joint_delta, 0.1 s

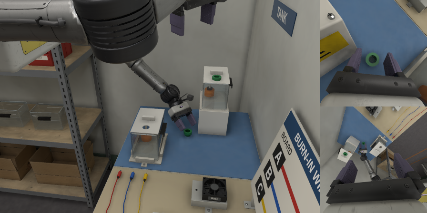R joints 91 18 -74 95 95 -97 121, 502 6 594, -1 15 -99, -68 -72 -11, 94. L joints 19 40 -52 57 -47 27 -100, 492 336 54, 54 -56 -63, -72 -70 1, 58. Torso joints 582. Camera 514 -682 750, -13 85 -51, 99 14 -2

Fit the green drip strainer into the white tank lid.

R500501500500500499500500 L505473510459501514477500
